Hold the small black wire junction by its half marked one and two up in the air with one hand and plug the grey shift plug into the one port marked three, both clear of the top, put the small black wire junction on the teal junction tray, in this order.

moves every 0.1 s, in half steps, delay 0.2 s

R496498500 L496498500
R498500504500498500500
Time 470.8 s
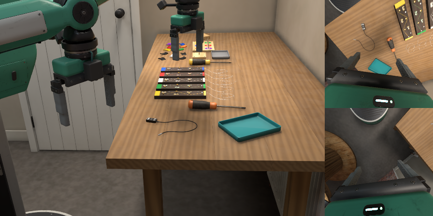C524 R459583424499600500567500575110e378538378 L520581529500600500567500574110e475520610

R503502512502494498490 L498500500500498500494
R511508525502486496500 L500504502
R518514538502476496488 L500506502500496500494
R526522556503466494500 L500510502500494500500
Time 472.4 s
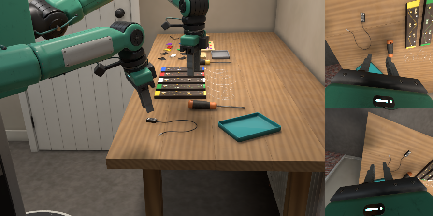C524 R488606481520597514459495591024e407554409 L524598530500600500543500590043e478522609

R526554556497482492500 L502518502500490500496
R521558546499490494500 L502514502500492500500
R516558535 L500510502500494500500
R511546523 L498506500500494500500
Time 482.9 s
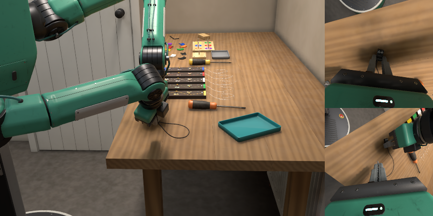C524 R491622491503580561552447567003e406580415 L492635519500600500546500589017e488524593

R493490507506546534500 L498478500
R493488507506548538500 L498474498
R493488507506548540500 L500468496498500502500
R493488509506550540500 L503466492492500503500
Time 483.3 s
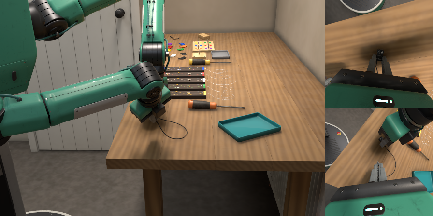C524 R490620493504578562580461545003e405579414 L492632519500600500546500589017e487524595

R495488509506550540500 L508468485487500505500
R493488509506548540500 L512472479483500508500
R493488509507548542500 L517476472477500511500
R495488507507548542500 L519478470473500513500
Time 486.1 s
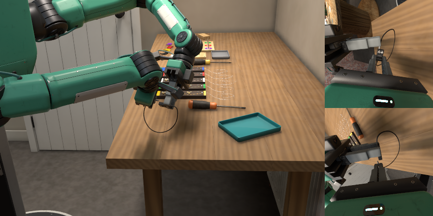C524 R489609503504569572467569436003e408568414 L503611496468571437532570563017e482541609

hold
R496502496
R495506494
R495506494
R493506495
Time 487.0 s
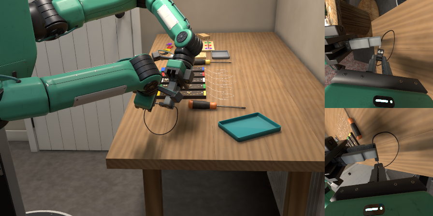C524 R489611502504569572467569436003e407569413 L503611496468571437532570563017e482541609

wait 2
R502498498
R506496495
R506496495
R508498495
R509498493500502498500
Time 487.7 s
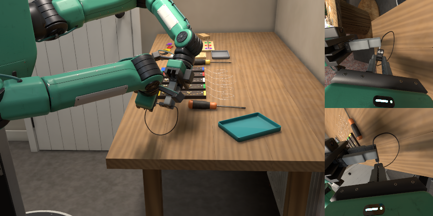C524 R490611501503569572467569436003e407569414 L503611495468571437532570563017e482541609

R513498491
R515498488
R515498488
R517498488
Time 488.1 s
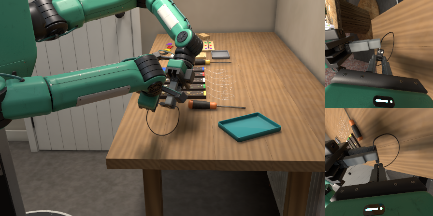C524 R491611501503569573467569436003e408569415 L504611495469571437533570563017e482541609

R515496488
R515496488
R515498486
hold
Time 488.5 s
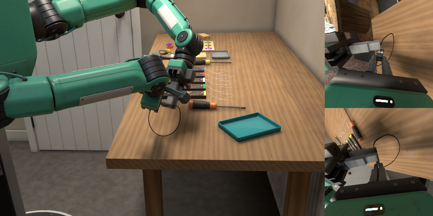C524 R493611500502569573467569436003e409569417 L504611495470571436533570563017e482541609

R511498489
R505498491
R501498494
R496498496
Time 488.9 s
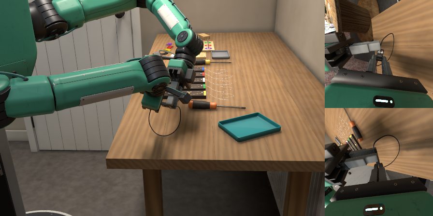C524 R493611500502569573467569436003e409569417 L504611495470571436533570563017e482541609

R492498499
R490498501
R490496503
R492496503
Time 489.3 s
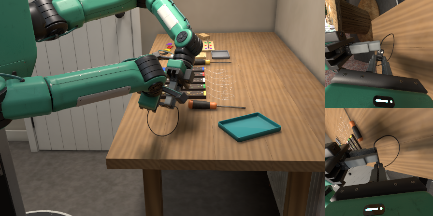C524 R492611501504569572467569436003e408569415 L503611495468571437533570563017e482541609

hold
R494498501
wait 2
R496496500
R496496500500500500510
hold
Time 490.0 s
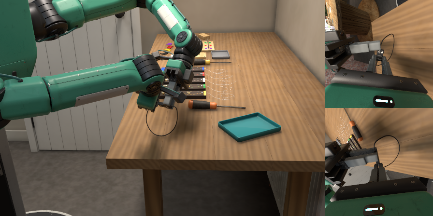C524 R491611501505569572467569436003e408569414 L502611496467571438532571563017e482541609

R498498498
hold
hold
R494490503
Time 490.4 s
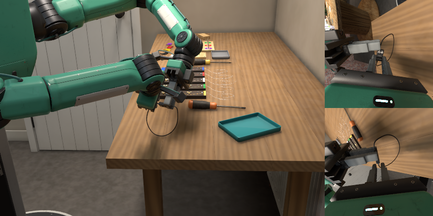C524 R491611501505569572467569436013e408569414 L503611496468571437532570563017e482541609

R492478503500500500506
R490460503 L504494500504500498500
R486444502498500500504 L516492496507500493500
R478428486488498501500 L534488494515498488500
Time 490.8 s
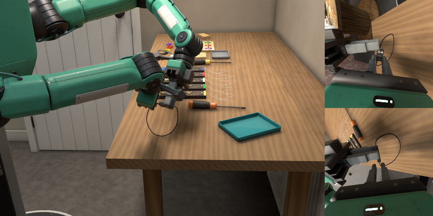C524 R491609501505569572467569436019e408568414 L503611496468571437532570563017e482541609

R470420469478500500504 L551484492524498481500
R467422455472500501500 L571478488533498474500
R466428449472500501500 L587474487539496470500
R471440457476500503500 L599472485543496465500
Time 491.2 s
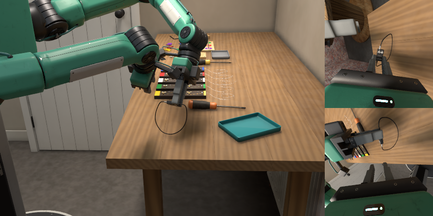C524 R487594498504575566467563430027e407555409 L511609494475580446538560571017e485533603

R476454468480500502503 L605472485544496463500
R484468480486498502500 L601476487543496465500
R488480485492498501500 L592484492537496470500
R493490493496500500500 L577510504524498479500
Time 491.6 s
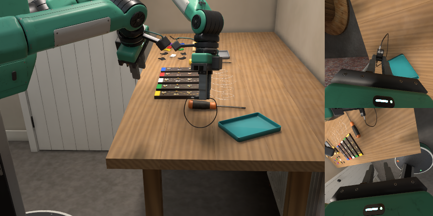C524 R481581489503586550466548419030e404539406 L532603491498596474546524586017e490514579

L566534513513498489500
L559546526
L554546532
L548540539
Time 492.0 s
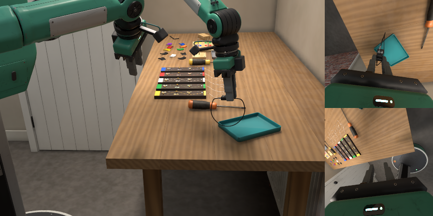C524 R480579486503588547466545417030e403536406 L551605491513599494546500589017e492510562

L547534541
L543532542
L534534539
R496498500 L526538531
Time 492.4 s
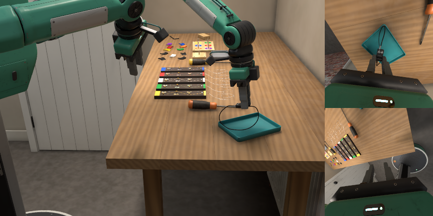C524 R480579487503588547466545417030e403536406 L563615499514599494545499589017e496519562

L517540526
L510532519
L503520512
L501508506
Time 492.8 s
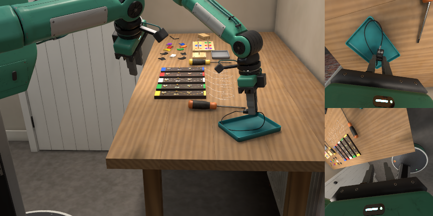C524 R480579487503588547466545417030e403536406 L570624507514599494545499589017e498526563

hold
hold
hold
hold
hold
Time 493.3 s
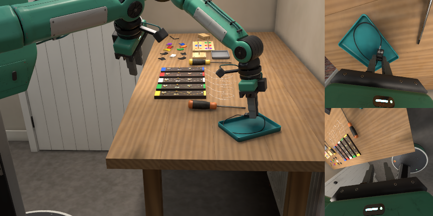C524 R480579487503588547466545417030e403536406 L571627508514599494545499589017e499528563

L496500498
L498504496
L500508496
L498508496e504508483
L498506498e502502482
L498504500e502502482
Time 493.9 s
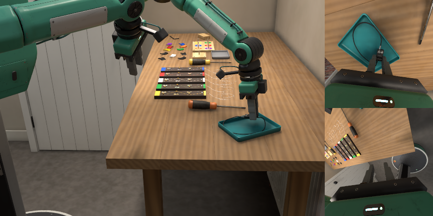C524 R480579487503588547466545417030e403536406 L571629508514599494545499589017e499529562

L498506500e502504482
L498506500e502504482
L496506500e502504484
L496504500e502504486
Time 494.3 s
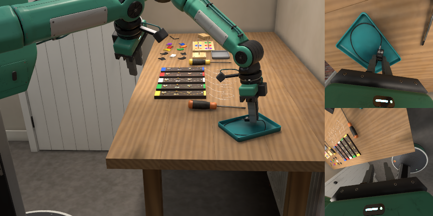C524 R480579487503588547466545417030e403536406 L571631507514599494545499589017e499528559

L496502502e502504486
L498502500e502504484
L498504500e502506484
L496504500e502504484
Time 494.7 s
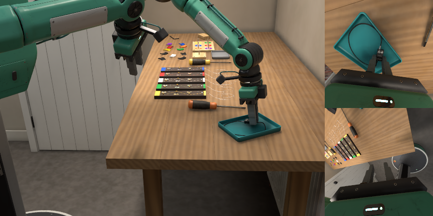C524 R480579487503588547466545417030e403536406 L571633507514599494545499589017e499528557

L496496500e502508498
Le502510500
hold
hold
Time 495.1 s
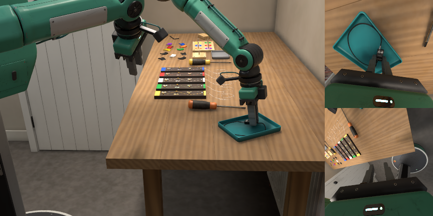C524 R480579487503588547466545417030e403536406 L571633507514599494545499589017e499527556

hold
hold
L496498500500500500510
L496496500500500500505
hold
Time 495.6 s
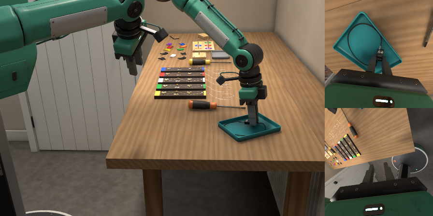C524 R480579487503588547466545417030e403536406 L571633507514599494545499589017e499527556

L496490500
L496482500
L494466501
L492450503
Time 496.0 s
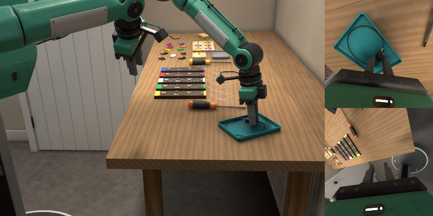C524 R480579487503588547466545417030e403536406 L571632507514599494545499589022e499527556

L484432504
L473418507
L461414510
L453418513e471444533
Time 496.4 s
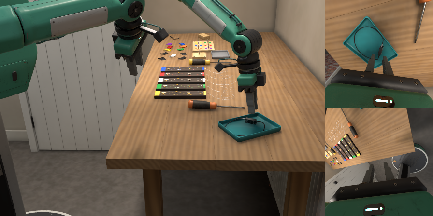C524 R480579487503588547466545417030e403536406 L569620508514599494545500589022e497521560

L455430511
L461444508
L471460507
L482474504
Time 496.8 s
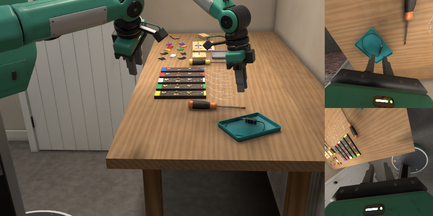C524 R480579487503588547466545417030e403536406 L560604510514599493545500589022e490508569

L490486503
L494494501
hold
hold
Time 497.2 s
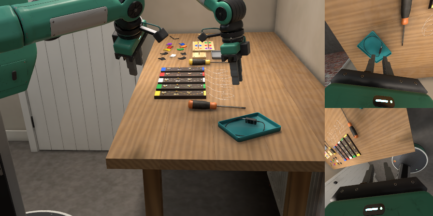C524 R480579487503588547466545417030e403536406 L557600511514599494546499589022e487504572

hold
hold
hold
hold
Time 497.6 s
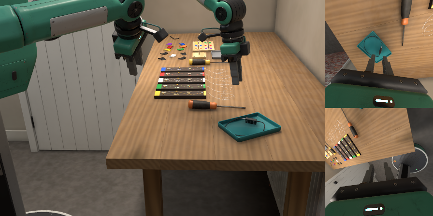C524 R480579487503588547466545417030e403536406 L557600511514599494546499589022e487504572

hold
hold
hold
hold
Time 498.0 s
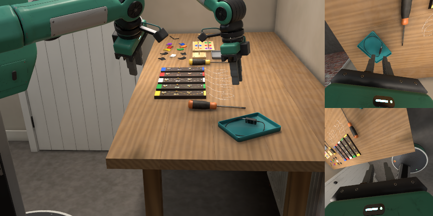C524 R480579487503588547466545417030e403536406 L557600511514599494546499589022e487504572

done
